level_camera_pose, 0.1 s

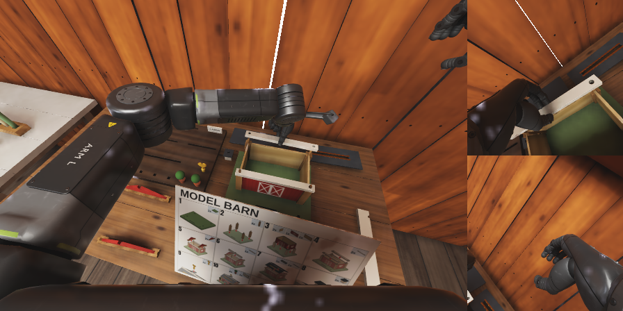R 369 135 336, -9 86 49, -15 -50 85, 40, tips 15 20 124, 21 74 125, 4 74 125, -12 75 122, -27 77 109. L 162 454 413, -1 100 -8, -27 -8 -96, 17, tips 15 -33 125, 22 -65 125, 3 -65 123, -10 -40 66, -22 -39 60. Base. Head 0 52. Camera 1425, 0 80 60, 100 0 0
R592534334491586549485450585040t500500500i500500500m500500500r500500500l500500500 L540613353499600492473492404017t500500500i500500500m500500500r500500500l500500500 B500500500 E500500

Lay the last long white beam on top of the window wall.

Ri500499500 L540614353499600492473492404002t500484495i500507498m501507497
